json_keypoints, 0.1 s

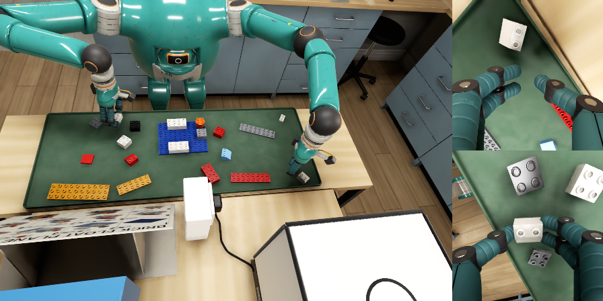R 412 -213 43, 0 0 -100, 96 -30 0, 27, tips 0 -21 145, 12 22 146, -12 22 146. L 656 330 60, -1 0 -100, 74 -67 0, 15, tips 0 17 144, 12 -16 146, -12 -15 145. Base. Camera 1027 -29 778, -52 18 -83, 15 98 12
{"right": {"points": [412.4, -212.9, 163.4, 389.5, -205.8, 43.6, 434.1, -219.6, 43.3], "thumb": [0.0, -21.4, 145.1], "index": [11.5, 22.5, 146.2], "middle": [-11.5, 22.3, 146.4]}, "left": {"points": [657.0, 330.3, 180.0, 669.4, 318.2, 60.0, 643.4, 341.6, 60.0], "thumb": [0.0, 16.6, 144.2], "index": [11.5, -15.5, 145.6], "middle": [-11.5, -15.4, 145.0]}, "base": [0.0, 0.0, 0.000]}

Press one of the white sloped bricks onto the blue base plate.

{"right": {"points": [419.8, -217.5, 172.5, 403.9, -213.0, 52.6, 434.4, -221.7, 52.4], "thumb": [0.0, -10.8, 141.6], "index": [11.5, 14.4, 144.1], "middle": [-11.5, 13.8, 143.9]}, "left": {"points": [636.9, 295.1, 183.1, 649.3, 277.0, 63.1, 623.1, 312.8, 63.1], "thumb": [0.0, 21.1, 145.3], "index": [11.5, -20.2, 146.8], "middle": [-11.5, -20.7, 146.4]}, "base": [0.1, 0.0, 0.000]}
